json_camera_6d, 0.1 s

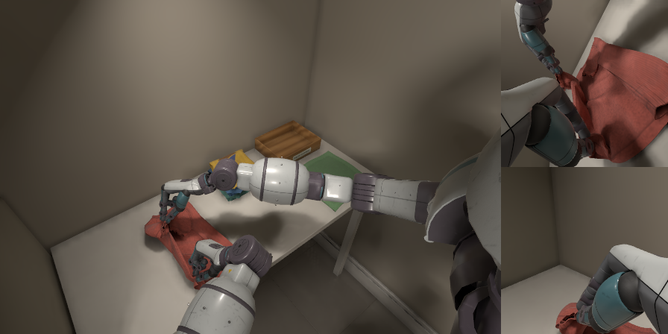R -280 162 1016, -44 87 23, -86 -48 17, 0, tips 18 48 154, 25 62 154, 9 56 79. L -158 324 929, -46 78 41, 60 62 -51, 0, tips 23 -50 152, 25 -70 153, 9 -56 79. Base. Camera 1701, -2 -73 -68
{"right": {"position": [-0.280, 0.162, 1.016], "rotation": [-0.253, 0.123, -0.960, -0.861, -0.481, 0.165], "gripper": 0.000, "thumb": [0.018, 0.048, 0.154], "index": [0.025, 0.062, 0.154], "middle": [0.009, 0.056, 0.079]}, "left": {"position": [-0.158, 0.324, 0.929], "rotation": [0.653, -0.015, 0.757, 0.600, 0.620, -0.506], "gripper": 0.000, "thumb": [0.023, -0.050, 0.152], "index": [0.025, -0.070, 0.153], "middle": [0.009, -0.056, 0.079]}, "base": [0.000, 0.000, 0.000]}

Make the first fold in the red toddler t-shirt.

{"right": {"position": [-0.264, 0.159, 1.035], "rotation": [-0.255, 0.034, -0.966, -0.837, -0.508, 0.204], "gripper": 0.000, "thumb": [0.024, 0.074, 0.143], "index": [0.030, 0.038, 0.143], "middle": [0.009, 0.056, 0.079]}, "left": {"position": [-0.150, 0.322, 0.936], "rotation": [0.629, 0.044, 0.777, 0.586, 0.629, -0.510], "gripper": 0.000, "thumb": [0.024, -0.068, 0.144], "index": [0.028, -0.051, 0.146], "middle": [0.009, -0.055, 0.078]}, "base": [0.000, 0.000, 0.000]}
